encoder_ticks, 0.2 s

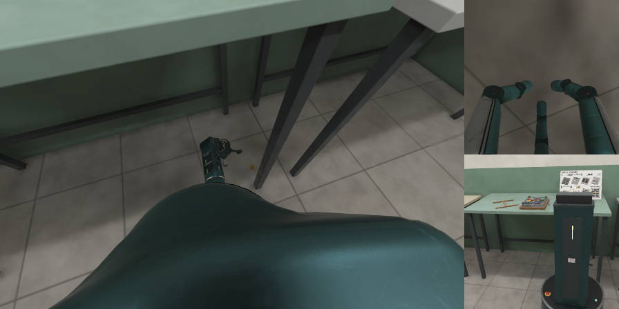R joints 5 19 63 -35 -61 -115, 514 -94 67, 0 1 -100, -52 85 1, 38, tips 0 -27 152, 23 14 153, -24 14 153. Torso joints 46. Base. Head -17 62. Camera 92 -19 921, 45 -14 -88, -30 -96 0
2106,2264,2767,1645,1353,741,38,0,-27,152,23,14,153,-24,14,153,46,0,0,2048,1853,2752

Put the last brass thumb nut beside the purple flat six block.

2196,2267,2751,1635,1365,746,38,0,-27,152,24,13,153,-23,14,153,46,0,0,2048,1854,2752
